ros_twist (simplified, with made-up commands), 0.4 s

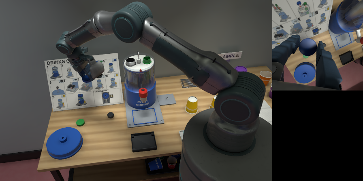R 629 380 249, 17 -29 -94, -79 -61 4, 52. Base. Camera -355 441 936, 74 -22 -64, -33 -94 -6

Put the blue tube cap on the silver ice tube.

twist: {linear: {x: -0.004, y: -0.215, z: 0.156}, angular: {x: 0.00, y: -0.02, z: -1.37}}
gripper: {position: 0.043}
cmd_vel: {linear: {x: 0.000, y: 0.000}, angular: {z: 0.000}}
